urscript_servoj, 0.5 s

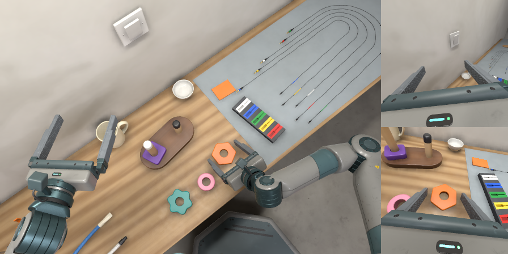R joints 67 6 -89 132 -155 93 73, 447 172 18, 54 50 -68, 69 -73 1, 108. L joints 81 125 -42 144 83 -48 -136, 387 509 393, 95 9 -29, 10 -100 1, 128. Torso joints 573. Camera 205 177 961, 33 13 -94, 14 -99 -9
servoj([1.1705, 0.0983, -1.5497, 2.3120, -2.7042, 1.6288, 1.2724]) # right
rq_move(40) # right
servoj([1.4195, 2.1811, -0.7321, 2.5080, 1.4544, -0.8339, -2.3710]) # left
rq_move(0) # left
set_torso([0.573])

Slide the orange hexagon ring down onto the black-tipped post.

servoj([1.1765, 0.0950, -1.5410, 2.3130, -2.6908, 1.6352, 1.2719]) # right
rq_move(116) # right
